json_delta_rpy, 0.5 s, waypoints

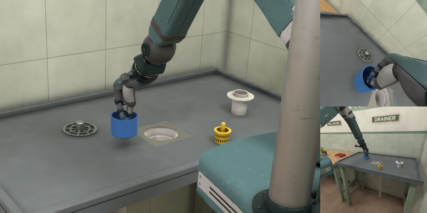R 643 114 935, 0 0 -100, 99 16 0, 0, tips 15 37 124, 16 58 125, 7 45 62. Base. Camera -514 585 1473, 83 -41 -38, -42 -90 4

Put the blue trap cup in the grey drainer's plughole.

{"arm": {"position": {"x": 42.8, "y": -125.4, "z": -24.0}, "rotation": {"roll": -0.4, "pitch": -0.3, "yaw": -12.0}, "thumb": {"thumb_x": 0.8, "thumb_y": 13.6, "thumb_z": -4.6}, "index": {"index_x": 1.9, "index_y": -13.5, "index_z": -4.9}, "middle": {"middle_x": 0.0, "middle_y": 0.0, "middle_z": -0.1}}}
